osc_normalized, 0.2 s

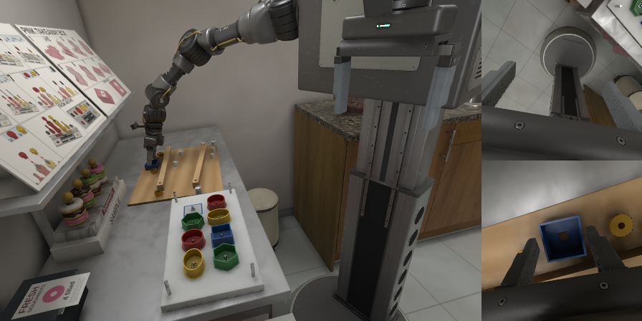R 401 -766 51, 24 -16 -96, -56 -83 0, 60. L 321 138 396, 0 0 -100, 0 -100 0, 110. Base. Camera 681 302 506, -52 -73 -44, -79 61 -8

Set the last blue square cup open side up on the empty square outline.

[0.003, 0.006, -0.060, 0.000, 0.000, 0.000, -0.09, 0.000, 0.000, 0.000, 0.000, 0.000, 0.000, -1.00, 0.000, 0.000, 0.000]
